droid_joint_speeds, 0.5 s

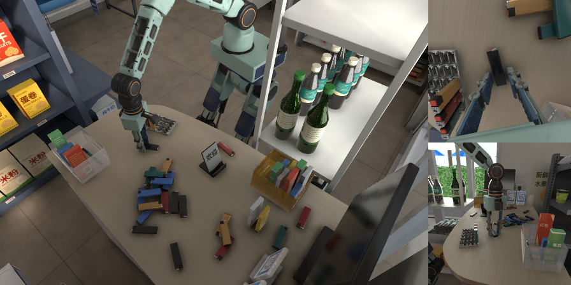R joints 4 52 19 81 -20 50 -108, 610 84 23, 0 0 -100, 78 63 0, 34. Torso joints 383. Base. Camera 874 769 866, -43 -47 -77, -74 67 0

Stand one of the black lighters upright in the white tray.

[-0.04, -0.07, -0.02, 0.03, -0.02, 0.02, 0.05, 0.76, 0.000, 0.000, 0.000, 0.000]
